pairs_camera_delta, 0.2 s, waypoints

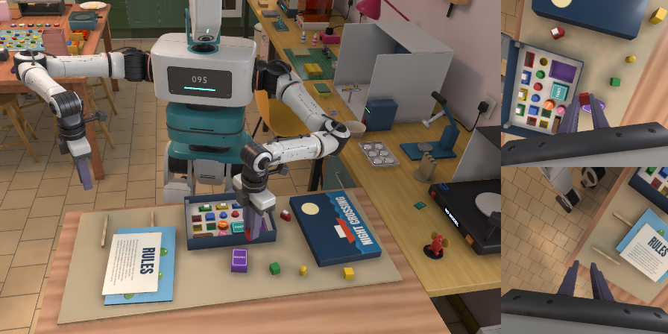R -485 44 1185, -5 79 61, 56 53 -64, 28. L 2 180 1136, -4 80 60, 58 51 -63, 23. Base. Camera 931, 5 -79 -61

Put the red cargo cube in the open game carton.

R: position x=+0 y=+0 z=+0 | L: position x=-48 y=-34 z=+14 rotation rx=+0.2 ry=+6.0 rz=+4.8 grip=-4 | base forward=+0 left=+0 turn_left=+0.0
